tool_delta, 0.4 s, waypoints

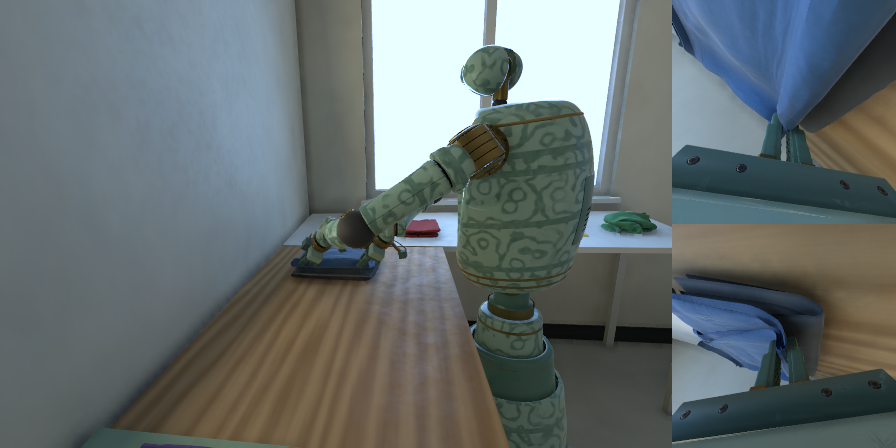R 62 464 1199, -50 75 44, -15 43 -89, 10. L -139 461 1234, -54 66 52, -15 54 -83, 8. Base. Camera 1298, -1 26 97, 100 5 0

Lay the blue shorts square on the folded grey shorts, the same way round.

R504502499500500500496 L505502499500501499497
